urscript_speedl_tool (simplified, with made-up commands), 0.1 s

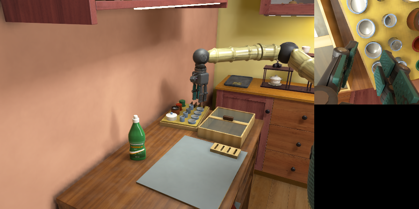R 228 512 1336, 1 100 -1, -51 1 86, 40. Camera 1408, -1 38 92, 100 2 0

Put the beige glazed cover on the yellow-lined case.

speedl(in_tool([-0.041, -0.093, -0.006, 0.02, 0.00, 0.75]), a=5)
rq_move(164)
